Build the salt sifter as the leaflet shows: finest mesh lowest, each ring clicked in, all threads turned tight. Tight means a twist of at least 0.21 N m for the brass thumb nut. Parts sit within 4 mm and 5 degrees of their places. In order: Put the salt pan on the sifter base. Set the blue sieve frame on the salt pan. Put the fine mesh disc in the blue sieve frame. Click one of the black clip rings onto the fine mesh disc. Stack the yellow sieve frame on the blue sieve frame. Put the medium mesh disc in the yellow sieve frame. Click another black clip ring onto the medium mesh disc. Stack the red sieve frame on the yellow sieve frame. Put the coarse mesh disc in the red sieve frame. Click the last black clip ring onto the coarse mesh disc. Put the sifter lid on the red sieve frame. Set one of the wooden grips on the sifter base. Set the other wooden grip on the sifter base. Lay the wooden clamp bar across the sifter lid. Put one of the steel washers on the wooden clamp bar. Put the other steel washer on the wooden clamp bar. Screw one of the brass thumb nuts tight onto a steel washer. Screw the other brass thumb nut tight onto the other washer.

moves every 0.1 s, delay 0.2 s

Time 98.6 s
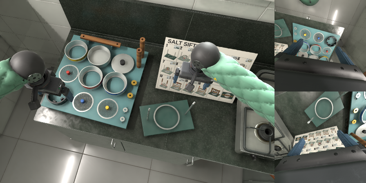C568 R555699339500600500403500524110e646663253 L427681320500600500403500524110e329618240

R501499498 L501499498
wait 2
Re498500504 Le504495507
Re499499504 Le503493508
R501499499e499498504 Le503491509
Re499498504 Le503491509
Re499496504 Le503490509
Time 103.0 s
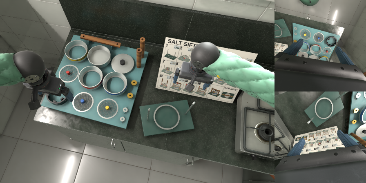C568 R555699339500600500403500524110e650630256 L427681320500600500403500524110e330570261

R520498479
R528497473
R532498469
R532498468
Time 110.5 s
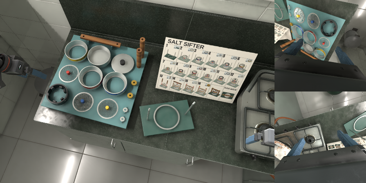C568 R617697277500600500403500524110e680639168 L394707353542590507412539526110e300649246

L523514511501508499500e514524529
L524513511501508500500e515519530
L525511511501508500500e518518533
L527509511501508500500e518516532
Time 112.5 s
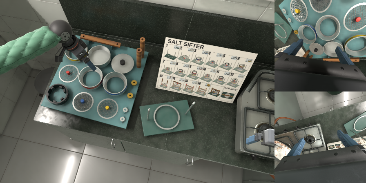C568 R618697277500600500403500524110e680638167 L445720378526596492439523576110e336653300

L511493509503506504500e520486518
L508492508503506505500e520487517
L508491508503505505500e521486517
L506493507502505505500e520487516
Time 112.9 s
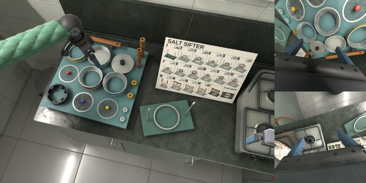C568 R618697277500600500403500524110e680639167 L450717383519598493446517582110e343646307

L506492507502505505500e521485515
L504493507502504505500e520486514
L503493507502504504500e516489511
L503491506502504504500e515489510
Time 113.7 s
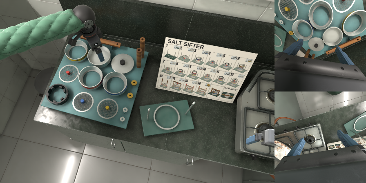C568 R618698277500600500403500524110e680639167 L455712389505600497455505589110e353634314

L500496503501502502500e513495508
L499496503501501502500e512495507
L499495502501501502500e509497505
Le510499506
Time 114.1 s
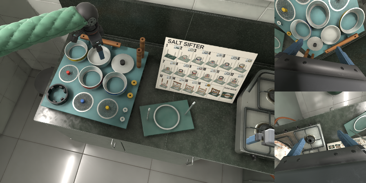C568 R618697277500600500403500524110e680639167 L456710391502600499458501591110e356630315

L499498500
hold
L499498499
hold
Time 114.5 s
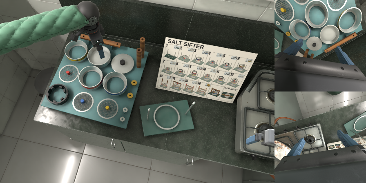C568 R618697277500600500403500524110e680639167 L456710392500600500458500591110e357629316

hold
L499505499
L499514499500501500460
L498529500500501500460
L498541500501500500460e512519509
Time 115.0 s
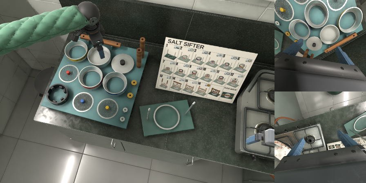C568 R618697277500600500403500524110e680639167 L456713392500600500459500591109e357631316

L499548500501500500460e514521510
L499548499500500500460e512523508
L498542499500500500476e511522507
L498534499e512520507
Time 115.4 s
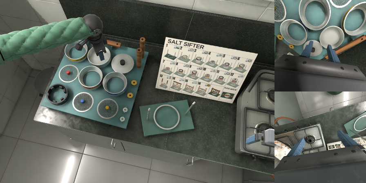C568 R618697277500600500403500524110e680639167 L456732392500600500459500591029e360639318

L499522499e509513505
L499514498e508510504
L499506499e509506505
hold
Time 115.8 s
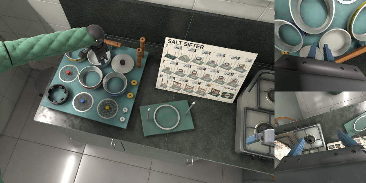C568 R618697277500600500403500524110e680639167 L456744392500600500459500591024e361644319

hold
hold
L499498499
hold
hold
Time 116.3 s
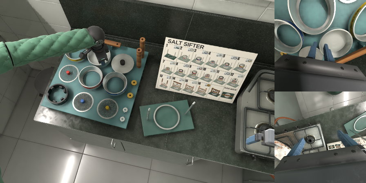C568 R618697277500600500403500524110e680639167 L456745392500600500459500591024e362644319

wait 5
L499499500
hold
hold
hold
L499504499
L499510499501500499500
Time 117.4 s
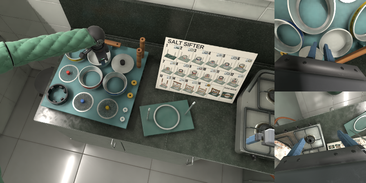C568 R618697277500600500403500524110e680639167 L456745392500600500459500591024e362644319

L499516499
L498518499
L498515500
L499509500
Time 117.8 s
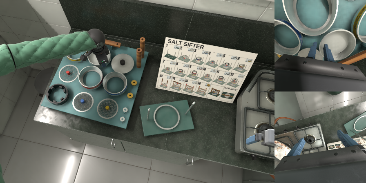C568 R618697277500600500403500524110e680639167 L456751392500600500459500591024e363647320

L499504499
hold
hold
L499499499500500500476
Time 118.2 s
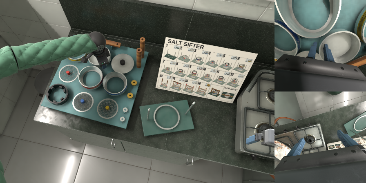C568 R618697277500600500403500524110e680639167 L456754392500600501459500591024e363649320

L499499499
hold
hold
hold
hold
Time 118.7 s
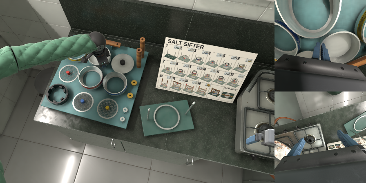C568 R618697277500600500403500524110e680639167 L456754392500600501459499591006e363649320

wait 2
L499492499
L499482499e503494502
L500467499500499500500e501486501
L502455497500498501500e501483501
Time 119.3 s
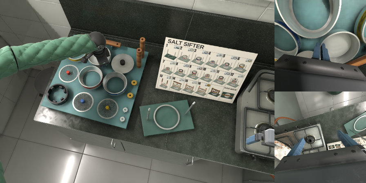C568 R618697277500600500403500524110e680639167 L456752392500600501459500591006e362647320

L511453489501497501500e504480502
L521461480501496501500
L532471472500496500500
L538480468500496500500
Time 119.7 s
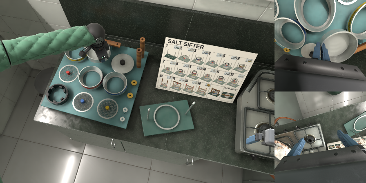C568 R618697277500600500403500524110e680639166 L459735389499600502456498590006e361638319

L540487466501497501500e524493512
L541488465501497501500e527491513
L540487464500496500500e528494513
L540486464500496500500e529496513
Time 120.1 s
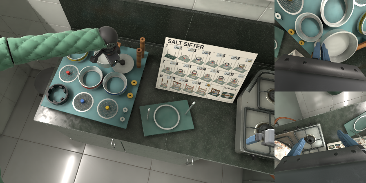C568 R618698277500600500403500524110e680639167 L476727376498600502451497587006e368634322

L540488464501496500500e530498513
L540489465501496500500e533496513
L540488465500496500500
L540488465500497501500
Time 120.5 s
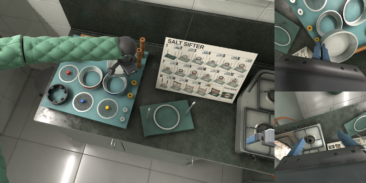C568 R618697277500600500403500524110e680639167 L494722360498600503445496584006e379631327

L541488465501497501500e539495512
L540488465501496500500e540495511
L539487465501496500500e541496510
L540487464501496500500e545495509
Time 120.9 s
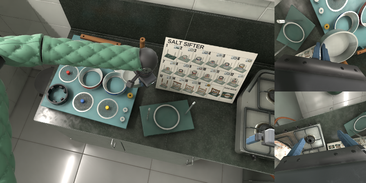C568 R618698277500600500403500524110e680639167 L512718346496600504441495581006e394628331

L539488465501497500500e545497508
L539489466500497500500e546497506
L541492464500496500500
L539500465501496500500
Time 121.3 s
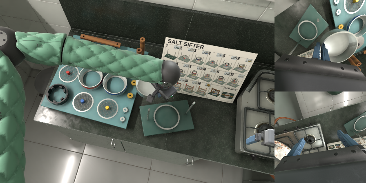C568 R618697277500600500403500524110e680639167 L530713331496600504437494577006e412625334

L536510468501497500500
L530524473501497500500e547517502
L519538483501496500500e535525502
L508547491501496500500e524530502
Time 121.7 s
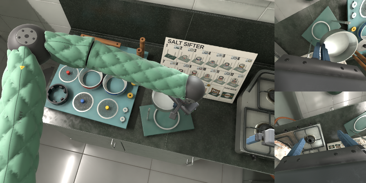C568 R618697277500600500403500524110e680639167 L547716316495600505432493573006e431628335

Re500500505 L501552496501496500500e518534501
L499551498501497500500e516534500
L498546499501497500500e514532499
L499534500501497500500
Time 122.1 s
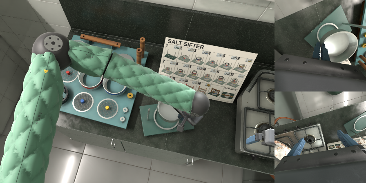C568 R618698277500600500403500524110e680639168 L551737313494600506428492569006e438641336

L498525498
L499514499
L499505500501500500500
hold
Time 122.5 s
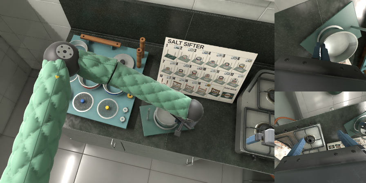C568 R618697277500600500403500524110e680639167 L551752313494600506426491567006e440648336

hold
hold
hold
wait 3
L498503499
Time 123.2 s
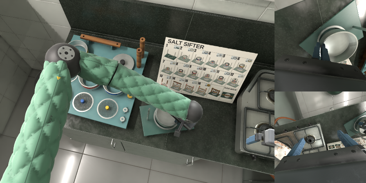C568 R618697277500600500403500524110e680639167 L551753313494600506426491567006e441648336

L498508498501499501500
L498513498
L499515499501500500500
L499513499e506509499
L499507499
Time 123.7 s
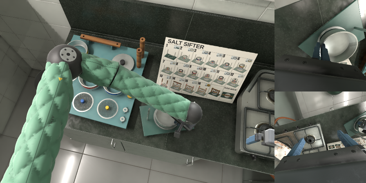C568 R618697277500600500403500524110e680639168 L550758313493599507426490566006e442652335

hold
L498499499
hold
hold
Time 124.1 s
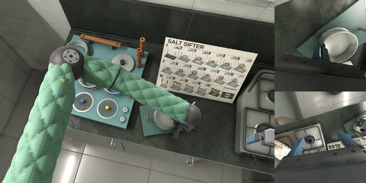C568 R618697277500600500403500524110e680639167 L551761313493599507426490566006e442652335

L499500499500500500515
hold
hold
hold
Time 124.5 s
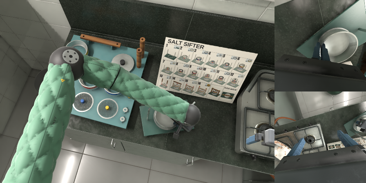C568 R618697277500600500403500524110e680639168 L550761313493600507426490566020e442653335

hold
hold
L499492500
L498483500
L497470501500501500500
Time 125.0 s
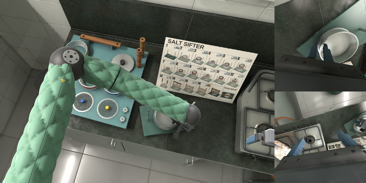C568 R618697277500600500403500524110e680639168 L550760313493599507426490566021e442652335

L493460502500502500500e491477502
Re500500505 L484457506499503499500e481474503
L475459512498505499504
L466466518498505499500
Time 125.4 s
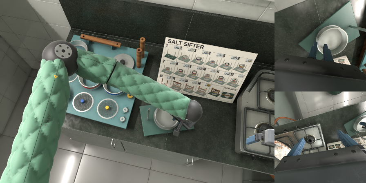C568 R618698277500600500403500524110e680640168 L547745314494600507428491568021e436642336

L459478520498505500500
L455485523499505500500e456492497
Re500500503 L455492524499505499500e456494496
L455496524498506499500e456498494
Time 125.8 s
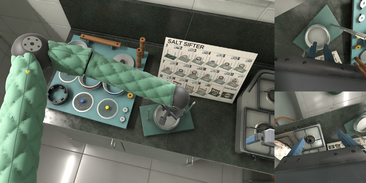C568 R617697277500600500403500524110e680640168 L531735323496600505433493574025e416635336

R499498499 L455498523498506500500e458500493
L454503523499505500500e460504492
L455502524499505499500e460503490
L453505524499505499500e461504489
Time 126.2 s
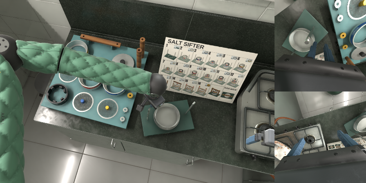C568 R618697277500600500403500524110e680639167 L512734334497600503440496580025e395634332

L453506523499505499500
L455506524499505499500
L457511521499505499500
L465512518499504499500e479507491
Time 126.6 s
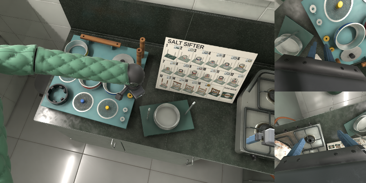C568 R618697277500600500403500524110e680639167 L492737345499600501446498584025e376636326

L474513514499503500500
L484511508500502500500
L491509503
L497504500
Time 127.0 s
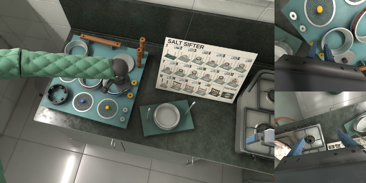C568 R618697277500600500403500524110e680639167 L481743351500600500450500587025e368638322

hold
hold
hold
hold
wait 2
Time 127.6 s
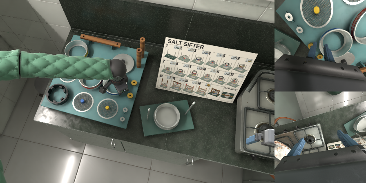C568 R618697277500600500403500524110e680639167 L480745351500600500450500587025e367639322

hold
L499504499500501500500
L499510500
L499516500
L499519499
L499515499
L499510499
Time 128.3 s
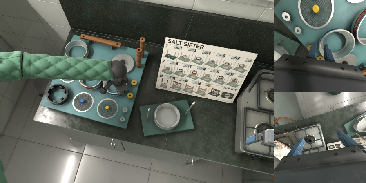C568 R618697277500600500403500524110e680639167 L480750352500600500451500587025e369643323

hold
L499500499
L499499499500500500476
hold
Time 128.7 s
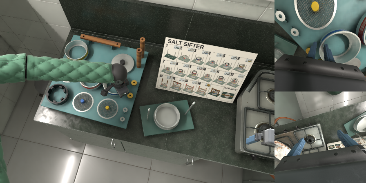C568 R618697277500600500403500524110e680639167 L480754352500600500451500587025e369644323

hold
hold
hold
hold
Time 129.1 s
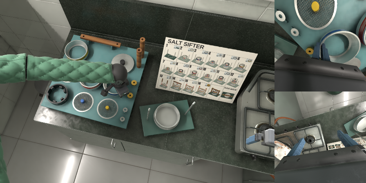C568 R618697277500600500403500524110e680639167 L480754351499600500451500587006e370644323

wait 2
L498492499e504496502
L499482499e501492501
Re500498507 L501467499500499500500e501486500
L504457496501497500500e501481500
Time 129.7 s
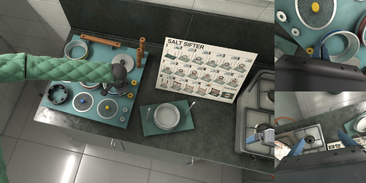C568 R618697277500600500403500524110e680639167 L480751352500600500451500587006e369642323

L512449493501496501500e508478503
L518451489500496501500e513480505
L526454485500495501500e521480508
L531459483501495501500e527481510
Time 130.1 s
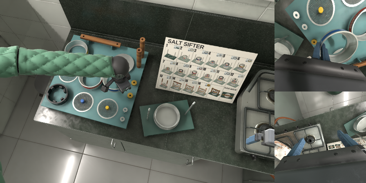C568 R618697277500600500403500524110e680638167 L485731349499600501447499585006e370632323

L537464481501495501500e533482512
L539471478501495501500e538487513
L542474476501495500500e542489513
L542479476500496500500e546492513
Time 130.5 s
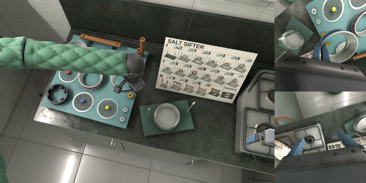C568 R618698277500600500403500524110e680639167 L501716341497600502440497580006e382624327

L544482475500496500500e549491512
L545484475501495501500
L545486475501495501500
L546486474501495500500
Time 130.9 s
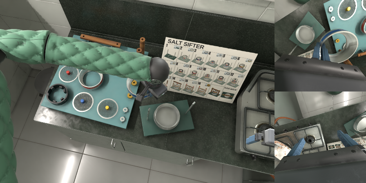C568 R618698277500600500403500524110e680639167 L520709331496600502435496576006e401619331

L546491474501495500500e554497506
L545497474501496500500e557499504
L540509477501496500500e554507503
L534523481501495500500
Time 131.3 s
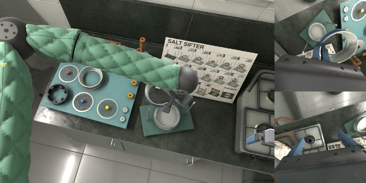C568 R618697277500600500403500524110e680639167 L541705320495600503430494571006e422616333

L521537488501495500500
L509547493501496500500e527530503
L501551497501496500500e518532503
L498551499502495500500e518534502
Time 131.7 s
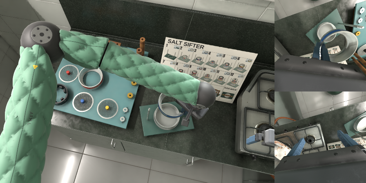C568 R618698277500600500403500524110e680639168 L552721314494600504425493566006e437624335

L498545499502496500500e516529501
L499534499501497500500
L499523499
L498514499
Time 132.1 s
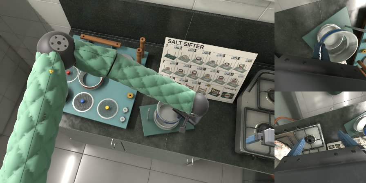C568 R618697277500600500403500524110e680639167 L552741314493600505421492561006e442635335

L498505500501499500500
hold
hold
L499498499
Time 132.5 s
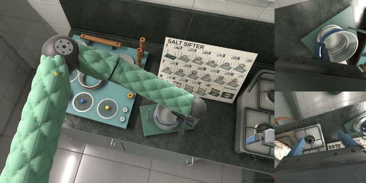C568 R618697277500600500403500524110e680639168 L552745314493600505420491560006e442638335

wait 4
L498503499500500501500
L498508499
L498513499500500501500
L498516499
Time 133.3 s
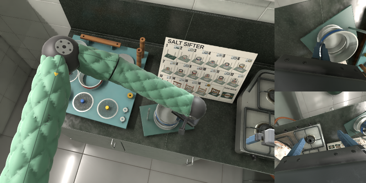C568 R618697277500600500403500524110e680639168 L551746314492600505420491560006e443640335

L499513499e509510499
L499508499501500500500
L499502500
hold
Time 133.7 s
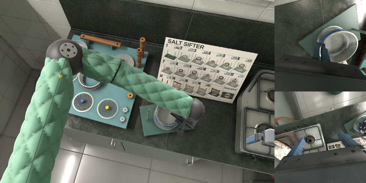C568 R618697277500600500403500524110e680638168 L551753314492600505420490560006e444642335

hold
hold
L499498499
hold
